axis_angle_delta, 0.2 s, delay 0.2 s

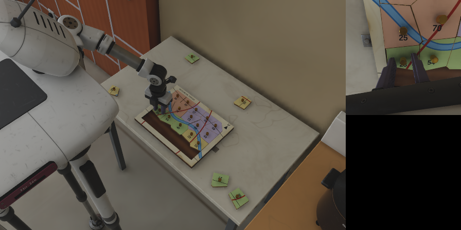R 572 50 31, 0 0 -100, 22 -97 0, 30. Base. Camera -13 -636 1223, 41 42 -81, 71 -71 -1

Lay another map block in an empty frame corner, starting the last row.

position: -0.4 1.5 2.3; rotation: 0.00 -0.01 -1.00 3.0
base: 0.0 0.0 0.0
